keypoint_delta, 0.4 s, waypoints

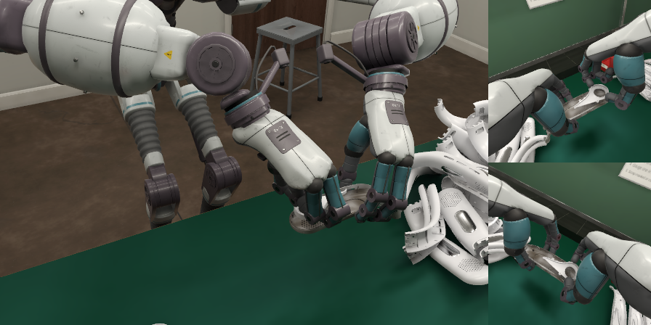R 99 467 530, 20 98 10, 59 -4 -81, 23, tips 24 28 133, 25 89 135, 8 54 86. L 179 474 568, -28 95 -14, -31 5 95, 47, tips 21 -23 153, 30 -92 155, 6 -89 155. Camera 655, 0 58 81, 100 -1 0

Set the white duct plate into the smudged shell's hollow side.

R505501503503500496497500503t500502499i500497500m500500500 L500500500504498486494500514t501496500i500504500m500501499
